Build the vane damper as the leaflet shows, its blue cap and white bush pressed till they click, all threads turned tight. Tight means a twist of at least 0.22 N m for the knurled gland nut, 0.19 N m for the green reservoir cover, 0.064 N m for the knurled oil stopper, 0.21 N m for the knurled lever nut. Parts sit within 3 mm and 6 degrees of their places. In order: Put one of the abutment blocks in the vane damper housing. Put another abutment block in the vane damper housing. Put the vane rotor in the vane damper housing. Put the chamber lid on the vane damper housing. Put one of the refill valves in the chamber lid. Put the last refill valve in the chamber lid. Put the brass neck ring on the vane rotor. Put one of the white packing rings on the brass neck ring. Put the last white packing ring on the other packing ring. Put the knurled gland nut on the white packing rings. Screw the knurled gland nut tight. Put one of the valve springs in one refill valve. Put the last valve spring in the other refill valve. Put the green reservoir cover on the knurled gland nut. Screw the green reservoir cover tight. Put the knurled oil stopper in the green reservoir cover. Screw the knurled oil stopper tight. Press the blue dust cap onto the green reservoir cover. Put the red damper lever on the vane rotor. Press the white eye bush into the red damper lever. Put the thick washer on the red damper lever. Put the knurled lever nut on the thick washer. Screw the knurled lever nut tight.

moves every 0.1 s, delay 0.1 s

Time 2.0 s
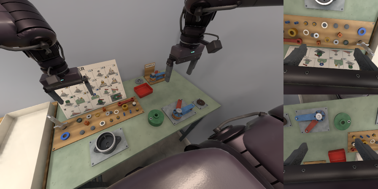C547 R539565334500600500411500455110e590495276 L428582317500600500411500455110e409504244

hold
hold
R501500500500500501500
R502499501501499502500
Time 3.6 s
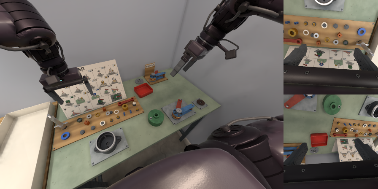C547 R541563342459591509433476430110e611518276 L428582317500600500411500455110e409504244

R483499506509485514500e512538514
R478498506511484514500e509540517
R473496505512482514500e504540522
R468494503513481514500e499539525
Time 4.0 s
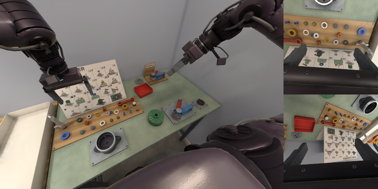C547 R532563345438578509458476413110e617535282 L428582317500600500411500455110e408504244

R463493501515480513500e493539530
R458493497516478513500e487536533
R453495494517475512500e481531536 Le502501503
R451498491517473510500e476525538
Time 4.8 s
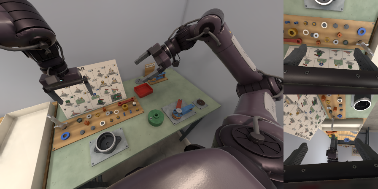C547 R494562340419556482534519408110e603560309 L428582317500600500411500455110e409503244

R464516479517474500500e470490526
R467518479517474500500e470488523
R470520480517475499500e469485519
R474521481517475498500e469481518
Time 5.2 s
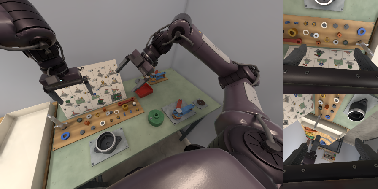C547 R478570331430563466566540437110e590556320 L428582317500600500411500455110e409503244

R478521483517476497500e468476514
R483522486517477496500e470474511
R489522490517478495500e471474508
R493521494517479494500e472471505
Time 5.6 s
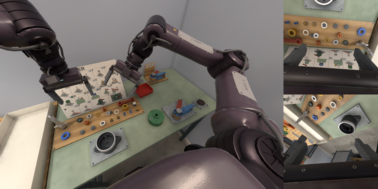C547 R469580325448576461585547477110e577547326 L428582317500600500411500455110e409504244

R497520499517480494500e473471502
R501518503516481493500e475471499
R505516507515482493500e477470496
R508513510514484493500e479473495
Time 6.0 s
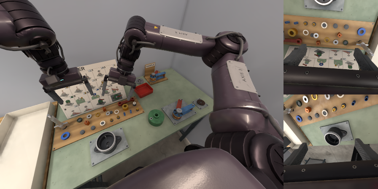C547 R469589326467589469591539516110e566534327 L428582317500600500411500455110e409503244

R510511513513485492500e480475494
R512508515513487492500e481476492
R512505516512488493500e484478491
R513502516510490493500e486480491
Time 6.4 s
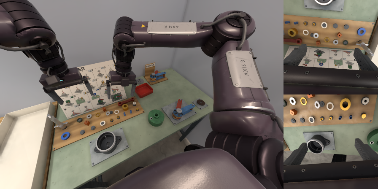C547 R473594332483597482588523542110e558522324 L428582317500600500411500455110e409503244

R513500516509491493500e487482491
R513499515508492494500e488485491
R512498513507494495500e490488492
R510497511506495495500e491490494
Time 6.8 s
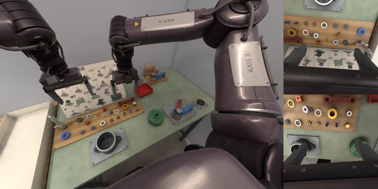C547 R479594340494600493582509556110e554514319 L428582317500600500411500455110e409503244

R508496509505496496500e491492495
R506497507503498497500e493494496
R504498504502499498500
hold
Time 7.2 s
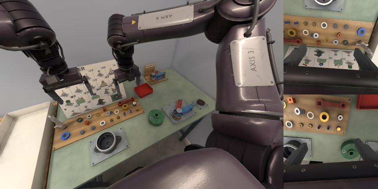C547 R482593344500600499580501560110e551510317 L428582317500600500411500455110e409504244

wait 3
R501499498
R501499497
hold
hold
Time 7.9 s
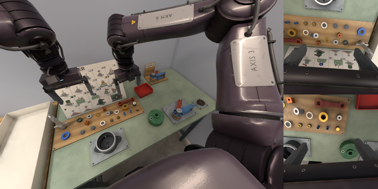C547 R482593344500600500580500561110e551509316 L428582317500600500411500455110e409504244

hold
L499504499500506500460
L497509499500513500460
L494517499500524500460
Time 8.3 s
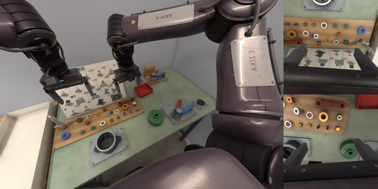C547 R482593344500600500580500561110e551509316 L428583317500600500408500461110e409504244

L492523499500534500500
L490527499500539500500e498504503
L489529499501541500460e494509505
L489529499501542500460e487518508
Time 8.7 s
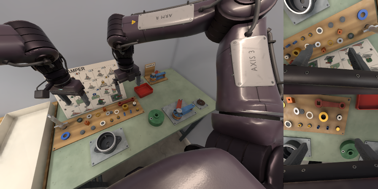C547 R482593344500600500580500561110e551509316 L424594317500600500401500513075e407505244

L489529499500543500463e487520509
L489529500500543500500e489520509
L490529499500542500500e489521508
L490529499501542500500e488523508
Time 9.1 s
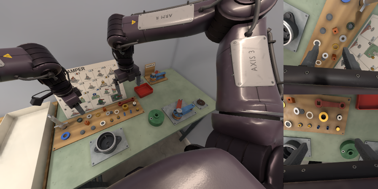C547 R482593344500600500580500561110e552509316 L419608318500600500429500571048e402513247

L490529499501543500500e488525508
L490529499500543500500e492522508
L490528499500541500500e494521508
L492525499501534500500e494519506
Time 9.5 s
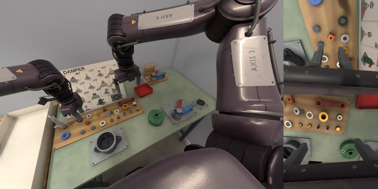C547 R482593344500600500580500561110e552509316 L415621318500600500487501599033e397523249

L495523500501525500500e495519506
L498520499500513500500e497518507
L499516499500504500500e499513506
L500509499
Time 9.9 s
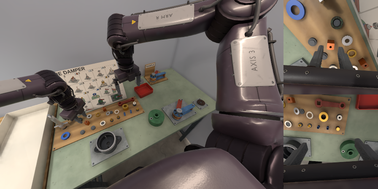C547 R482593344500600500580500561110e552509316 L413631318501600499518500598033e394531251

hold
hold
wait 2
L500500499
hold
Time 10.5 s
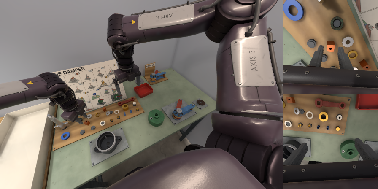C547 R482593344500600500580500561110e552509316 L412633318500600500518500598033e394532252

L501499498
L501499498
hold
hold
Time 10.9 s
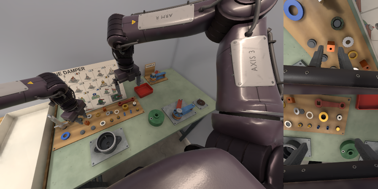C547 R482593344500600500580500561110e552509316 L412633317500600500518500598033e393532251

R497507499500499500460 L500503499
R493517498500499500460 L500507499500500501500
R486531498500500500460 L500511500
R481541498 L500514500
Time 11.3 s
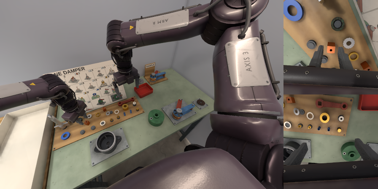C547 R480598344500600500579500561110e550511318 L412635318500600500518500598033e393533252

R479546498501500501500 L500513499
R480544498501500501460 L501508499501500500467
R485533498500500501460 L501503499
R491521498501500501461e485511503 L501500498500500500500
